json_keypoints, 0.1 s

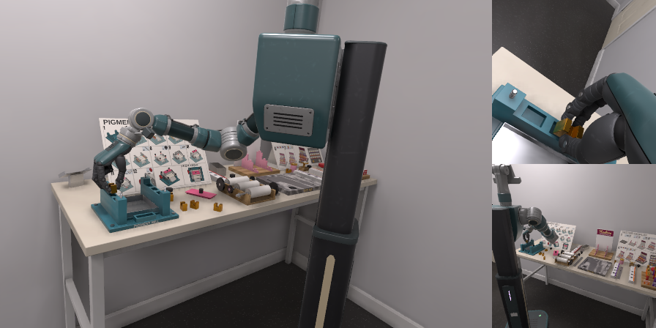R 554 40 898, -4 -5 -100, 51 86 -6, 12, tips 15 32 124, 24 58 125, 6 59 125, -10 43 56, -22 42 51. Base. Camera -88 722 1213, 30 -92 -24, -94 -33 9
{"arm": {"points": [557.7, 45.6, 1018.0, 545.5, 26.0, 899.2, 561.5, 53.1, 897.3], "thumb": [15.2, 32.1, 124.4], "index": [24.2, 58.4, 125.5], "middle": [6.0, 59.0, 124.8], "ring": [-10.3, 42.9, 55.6], "little": [-22.2, 42.0, 51.0]}, "base": [0.0, 0.0, 0.000]}

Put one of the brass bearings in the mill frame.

{"arm": {"points": [556.6, 45.1, 1017.7, 548.1, 30.9, 898.5, 558.4, 48.0, 897.4], "thumb": [15.4, 43.4, 121.3], "index": [23.1, 53.4, 124.0], "middle": [5.8, 54.1, 122.9], "ring": [-10.6, 42.3, 56.0], "little": [-21.5, 41.6, 51.2]}, "base": [0.0, -0.1, 0.000]}
